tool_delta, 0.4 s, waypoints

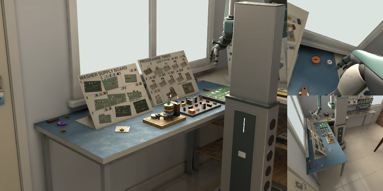R 458 644 2737, -17 99 -4, -19 0 98, 53, tips 15 1 125, 15 94 125, 6 44 74. Base. Camera 1625, 0 31 95, 100 1 0

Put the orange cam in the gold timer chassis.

R482501600500500500499t500500500i500500500m500500500 B500500500
